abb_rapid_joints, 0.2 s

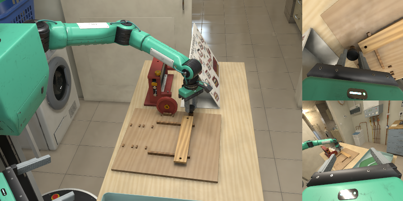R joints -6 46 51 126 -68 74 -21, 430 -427 445, 69 71 -16, 70 -70 -11, 110. L joints 72 41 -87 72 -100 77 -12, 691 327 62, 0 0 -100, -69 -72 0, 34. Torso joints 715. Base. Camera 737 -846 984, -15 79 -60, 99 14 -7
T_ROB_R: MoveAbsJ [-6.1,46.3,51.0,125.6,-67.9,74.3,-20.9], vmax, fine, tool0;
T_ROB_R: g_MoveTo 110.0;
T_ROB_L: MoveAbsJ [72.0,41.1,-87.3,71.6,-100.1,76.8,-12.4], vmax, fine, tool0;
T_ROB_L: g_MoveTo 34.2;
Set_torso [715.2];
Set_base [0.0,0.0,0.0];

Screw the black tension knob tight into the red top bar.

T_ROB_R: MoveAbsJ [-6.1,46.2,51.1,125.6,-67.9,74.3,-20.9], vmax, fine, tool0;
T_ROB_L: MoveAbsJ [73.5,41.9,-86.8,73.2,-99.6,78.7,-11.9], vmax, fine, tool0;
T_ROB_L: g_MoveTo 24.3;
Set_base [0.0,-0.2,0.0];
